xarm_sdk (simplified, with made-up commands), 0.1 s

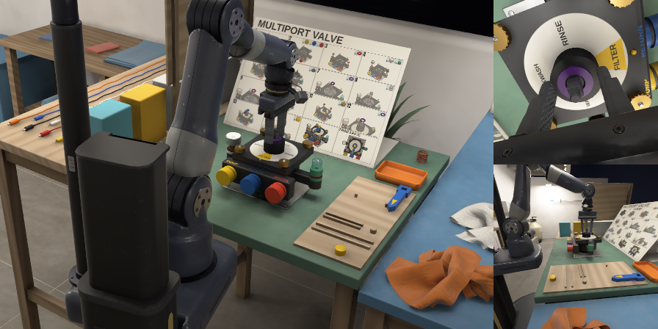R 480 -84 148, 0 0 -100, -97 25 0, 47. Base. Camera -966 -470 870, 84 27 -48, 32 -95 4
arm.set_servo_cartesian([480.5, -84.1, 148.3, 179.8, 0.1, -104.2])
arm.set_gripper_position(364)
base.move(0.0, 0.0, 0.0)

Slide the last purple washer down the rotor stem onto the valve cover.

arm.set_servo_cartesian([481.3, -84.6, 162.3, 179.9, 0.1, -104.3])
base.move(-0.1, 0.1, 0.0)
